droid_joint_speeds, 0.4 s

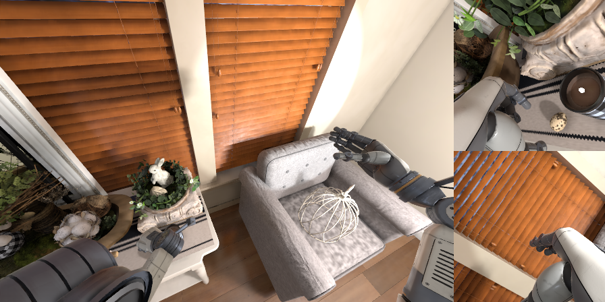R joints 26 17 9 102 82 -64 46, 516 -107 550, 6 100 4, 100 -5 -1, 96, tips 15 -12 123, 21 106 124, 4 106 125, -13 107 122, -28 104 102. L joints -33 6 9 113 -34 -83 72, 174 365 121, -25 12 -96, -24 -97 -6, 34, tips 15 -13 124, 15 -80 125, 6 -43 74, -10 -40 66, -21 -39 59. Torso joints 741. Head 24 42. Camera 116 34 798, 68 30 -67, 41 -91 0

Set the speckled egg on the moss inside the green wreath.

[0.00, 0.00, 0.00, 0.00, 0.00, 0.00, 0.00, 0.00, 0.000, 0.000, 0.000, 0.000, 0.000, 0.000, 0.000, 0.000, 0.000, 0.000, 0.000, 0.000, 0.000, 0.000, 0.000, 0.19, 0.15, -0.12, -0.40, -0.02, -0.22, 0.51, 0.65, 0.000, 0.000, 0.000, 0.000, 0.000, 0.000, 0.000, 0.000, 0.000, 0.000, 0.000, 0.000, 0.000, 0.000, 0.000, 0.001, 0.00, 0.00]
